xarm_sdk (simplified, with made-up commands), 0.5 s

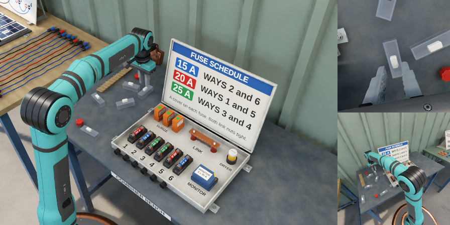R 740 -70 70, -1 0 -100, 31 95 0, 24. Camera -330 -598 1032, 67 26 -70, 35 -94 -1
arm.set_servo_cartesian([739.8, -70.2, 69.7, -180.0, -0.4, 162.0])
arm.set_gripper_position(189)

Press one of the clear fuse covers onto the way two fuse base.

arm.set_servo_cartesian([742.3, -70.1, 50.7, -180.0, -0.3, 162.5])
